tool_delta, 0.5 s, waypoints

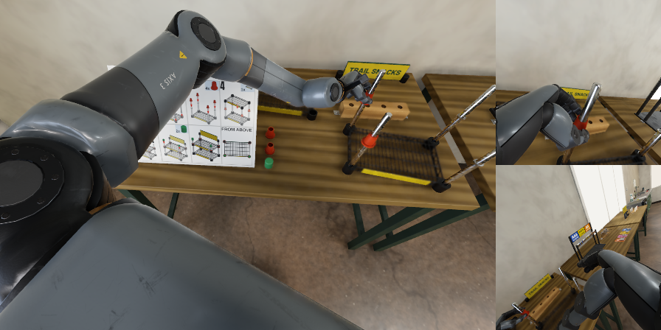R 500 231 135, -26 53 81, 95 0 30, 96, tips 17 -13 122, 29 106 123, 6 107 125, -13 40 67. L 368 469 547, 83 56 -4, -11 9 -99, 24, tips 17 -25 123, 25 -64 125, 6 -67 124, -14 -42 56. Base. Camera 642, 0 85 53, 100 0 0

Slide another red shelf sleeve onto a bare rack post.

R500500500t500500500r500500500 L500500500500500500509t500504500i501493500m500496500r500502509 B500500500
